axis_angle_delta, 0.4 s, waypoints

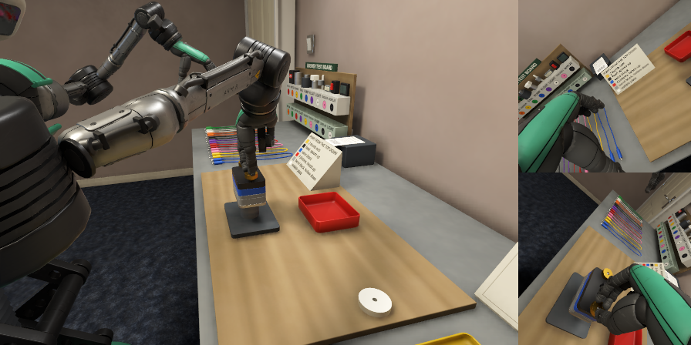R 563 -15 956, 2 -1 -100, 6 100 -1, 5, tips 14 37 124, 24 58 125, 6 55 124, -10 40 66, -21 39 60. L 488 325 1068, 0 0 -100, -100 0 0, 96, tips 15 12 123, 21 -106 124, 4 -106 125, -12 -107 122, -28 -104 102. Camera 472 -537 1165, 19 90 -39, 98 -22 -3

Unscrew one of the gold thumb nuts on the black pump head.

right position: -0.1 0.0 0.2; rotation: 0.00 0.02 1.00 41.7; gripper: 1.0; thumb: -0.1 0.0 0.0; index: 0.0 0.0 0.0; middle: 0.1 1.0 0.4; ring: 0.0 0.0 0.0; little: 0.0 0.0 0.0
left position: 0.1 0.1 -0.1; rotation: -0.69 0.68 -0.26 0.1
